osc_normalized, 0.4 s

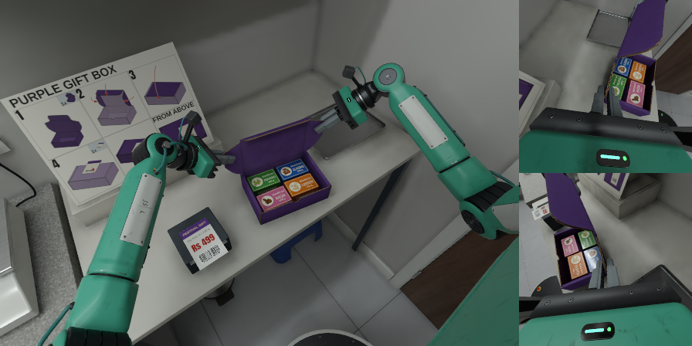R 585 -343 1060, 39 68 -62, 87 -49 1, 7. L 655 -80 1058, -1 -78 -62, -100 2 -1, 7. Base. Camera 207 135 1616, 50 -35 -79, -61 -79 -4

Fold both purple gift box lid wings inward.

[-0.025, 0.036, 0.000, 0.011, 0.062, -0.416, 0.87, -0.042, -0.015, 0.008, 0.022, 0.057, 0.416, 0.86, 0.000, 0.000, 0.000]
